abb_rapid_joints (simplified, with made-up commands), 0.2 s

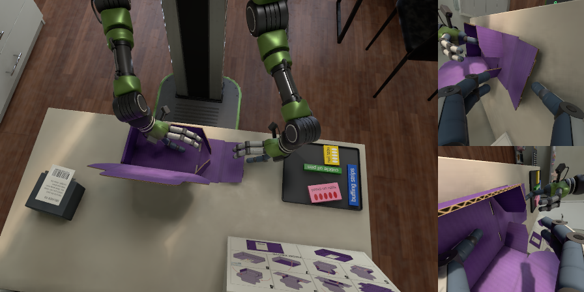R joints -19 4 77 19 -72 -66, 480 66 65, 14 86 -50, 8 49 87, 98, tips 0 -57 145, 12 58 147, -12 58 147. L joints 24 9 72 14 -85 -107, 490 251 54, 12 -81 -57, -9 57 -82, 69, tips 0 44 146, 12 -42 147, -12 -42 146. Torso joints 757. Base. Camera 879 193 1034, -39 -3 -92, -12 99 2
T_ROB_R: MoveAbsJ [-19.0,4.2,76.6,18.8,-71.9,-66.4], v10, fine, tool0;
T_ROB_R: g_MoveTo 97.9;
T_ROB_R: Set_thumb [0.0,-56.7,145.3];
T_ROB_R: Set_index [11.5,58.0,146.8];
T_ROB_R: Set_middle [-11.5,58.4,146.7];
T_ROB_L: MoveAbsJ [23.6,8.6,71.7,14.4,-84.7,-106.6], v10, fine, tool0;
T_ROB_L: g_MoveTo 69.0;
T_ROB_L: Set_thumb [0.0,43.7,145.9];
T_ROB_L: Set_index [11.5,-42.5,146.5];
T_ROB_L: Set_middle [-11.5,-42.4,146.5];
Set_torso [757.2];
Set_base [0.0,0.0,0.0];

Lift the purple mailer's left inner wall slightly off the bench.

T_ROB_R: MoveAbsJ [-18.8,3.3,79.6,18.6,-74.1,-66.0], v60, fine, tool0;
T_ROB_R: g_MoveTo 126.1;
T_ROB_R: Set_thumb [0.0,-90.3,133.0];
T_ROB_R: Set_index [11.5,57.8,146.8];
T_ROB_R: Set_middle [-11.5,58.2,146.7];
T_ROB_L: MoveAbsJ [23.5,8.7,71.8,14.4,-84.8,-106.5], v10, fine, tool0;
T_ROB_L: g_MoveTo 69.5;
T_ROB_L: Set_thumb [0.0,43.2,145.8];
T_ROB_L: Set_index [11.5,-43.3,146.5];
T_ROB_L: Set_middle [-11.5,-42.7,146.5];
Set_torso [756.3];
